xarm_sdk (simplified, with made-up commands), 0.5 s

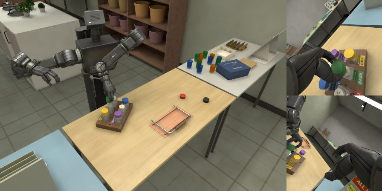R 400 -364 353, 38 32 -87, 67 55 50, 55, tips 12 6 104, 20 73 105, 5 73 105, -8 34 55, -18 33 50. L 424 -75 155, 0 0 -100, -100 -8 0, 37, tips 13 -14 105, 20 -64 105, 6 -64 105, -8 -36 47, -18 -35 42. Base. Camera 1409 -392 970, -68 40 -61, 49 87 2
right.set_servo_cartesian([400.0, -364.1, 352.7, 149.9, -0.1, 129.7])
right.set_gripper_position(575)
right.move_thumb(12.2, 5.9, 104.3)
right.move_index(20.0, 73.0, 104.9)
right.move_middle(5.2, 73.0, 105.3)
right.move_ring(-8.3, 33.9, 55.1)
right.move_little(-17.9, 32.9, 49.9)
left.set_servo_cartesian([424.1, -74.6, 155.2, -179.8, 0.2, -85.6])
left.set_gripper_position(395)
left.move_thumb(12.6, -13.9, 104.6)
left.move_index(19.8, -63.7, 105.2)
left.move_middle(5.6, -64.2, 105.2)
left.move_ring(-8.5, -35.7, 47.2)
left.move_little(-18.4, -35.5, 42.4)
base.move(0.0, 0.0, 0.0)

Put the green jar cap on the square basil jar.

right.set_servo_cartesian([400.0, -364.2, 352.7, 150.0, 0.0, 129.7])
right.set_gripper_position(573)
right.move_thumb(12.4, 6.1, 104.4)
right.move_index(20.0, 73.2, 104.9)
right.move_middle(5.4, 73.7, 105.4)
right.move_ring(-8.3, 33.8, 54.5)
right.move_little(-17.9, 33.0, 49.7)
left.set_servo_cartesian([424.7, -76.1, 127.7, -179.8, 0.2, -85.6])
left.set_gripper_position(240)
left.move_thumb(13.9, -35.8, 99.6)
left.move_index(18.4, -52.6, 103.2)
left.move_middle(5.4, -54.7, 102.6)
left.move_ring(-8.2, -35.5, 47.0)
left.move_little(-18.1, -35.5, 42.2)
